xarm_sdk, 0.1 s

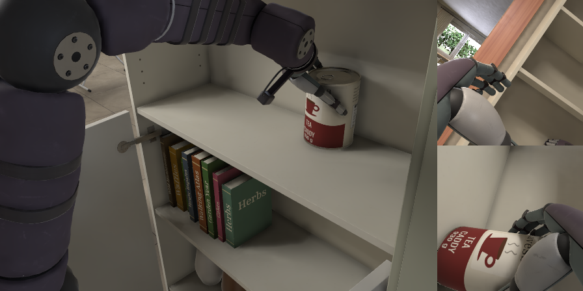R 495 -620 434, 27 -65 -71, 92 39 0, 93, tips 18 -10 141, 21 97 141, 4 98 141, -13 98 136, -27 102 121. L 502 54 601, -13 -99 -4, -90 14 -42, 114, tips 15 24 137, 21 -109 141, 4 -109 141, -13 -110 136, -28 -111 118. Camera -274 -501 753, 87 12 -48, 10 -99 -7
right.set_servo_cartesian([495.0, -620.4, 434.1, -179.9, 44.6, 112.9])
right.set_gripper_position(692)
right.move_thumb(17.6, -10.4, 140.8)
right.move_index(21.0, 96.8, 141.0)
right.move_middle(3.7, 98.3, 140.9)
right.move_ring(-12.6, 97.6, 135.9)
right.move_little(-27.4, 102.4, 121.2)
left.set_servo_cartesian([501.6, 53.9, 601.0, -95.8, -64.9, 177.6])
left.set_gripper_position(850)
left.move_thumb(15.0, 24.4, 137.4)
left.move_index(21.1, -109.3, 140.6)
left.move_middle(4.0, -109.3, 140.5)
left.move_ring(-12.6, -110.0, 135.9)
left.move_little(-28.0, -111.1, 118.1)

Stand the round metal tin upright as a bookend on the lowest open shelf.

right.set_servo_cartesian([501.4, -610.0, 448.3, -180.1, 45.0, 112.8])
right.set_gripper_position(581)
right.move_thumb(14.8, 16.6, 141.8)
right.move_index(20.2, 80.8, 141.0)
right.move_middle(3.8, 88.8, 140.7)
right.move_ring(-12.6, 93.5, 135.9)
right.move_little(-27.4, 102.7, 121.3)
left.set_servo_cartesian([501.5, 54.1, 601.1, -95.6, -64.8, 177.6])
